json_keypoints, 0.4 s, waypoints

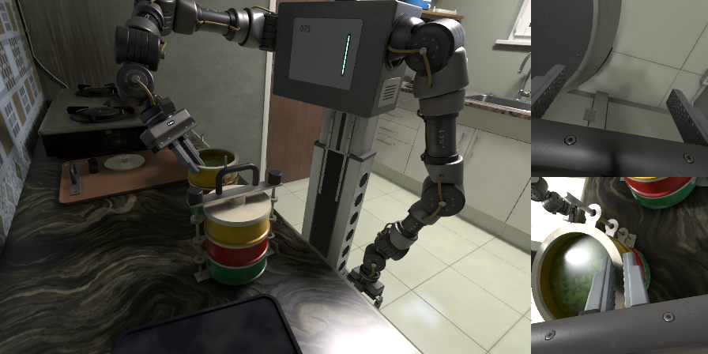R 534 -25 1003, -32 52 -79, 95 21 -24, 10. L 72 275 423, 9 0 -100, 21 98 2, 110. Base. Camera 844 479 1287, -65 -60 -47, -70 71 6
{"right": {"points": [572.4, -88.1, 1098.4, 520.0, -28.6, 1007.1, 548.8, -22.1, 999.8]}, "left": {"points": [61.1, 274.8, 542.9, 86.1, 338.0, 424.5, 58.5, 211.0, 422.3]}, "base": [0.0, 0.0, 0.000]}

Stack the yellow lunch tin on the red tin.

{"right": {"points": [572.0, -88.1, 1094.8, 511.5, -30.3, 1005.6, 556.4, -20.2, 994.3]}, "left": {"points": [60.9, 274.8, 542.9, 85.9, 338.0, 424.6, 58.2, 211.0, 422.3]}}
